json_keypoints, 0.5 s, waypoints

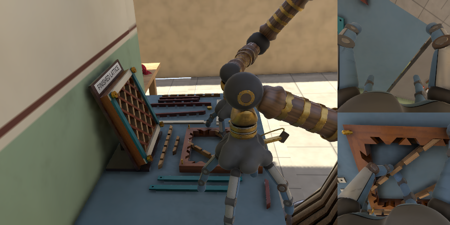R 487 24 30, -1 -1 -100, 70 72 -1, 6, tips 0 -14 179, 140 0 160, 0 12 178, -139 0 161. L 479 562 169, 0 0 -100, -94 34 0, 195, tips 0 110 179, 110 0 179, 0 -110 179, -110 0 179. Base. Camera 527 1216 713, 16 -89 -42, -99 -14 -9
{"right": {"points": [487.2, 24.7, 149.9, 477.5, 14.8, 30.0, 495.6, 33.4, 29.8], "thumb": [0.0, -13.7, 178.5], "index": [140.2, 0.1, 160.5], "middle": [0.2, 11.8, 177.9], "ring": [-138.6, 0.0, 161.3]}, "left": {"points": [479.0, 562.0, 289.4, 377.5, 598.7, 169.7, 580.2, 525.7, 169.2], "thumb": [0.0, 109.7, 178.8], "index": [109.8, 0.0, 178.8], "middle": [0.0, -109.8, 178.8], "ring": [-109.8, 0.0, 178.8]}, "base": [0.0, 0.0, 0.000]}

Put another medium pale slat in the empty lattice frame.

{"right": {"points": [488.4, 22.2, 148.0, 481.2, 14.5, 28.1, 495.2, 28.8, 28.0], "thumb": [0.0, 0.2, 170.6], "index": [139.7, 0.1, 160.8], "middle": [0.3, -7.1, 166.1], "ring": [-140.2, 0.0, 159.9]}, "left": {"points": [479.3, 561.7, 289.5, 377.8, 598.5, 169.8, 580.4, 525.6, 169.3]}, "base": [0.0, -0.1, 0.000]}
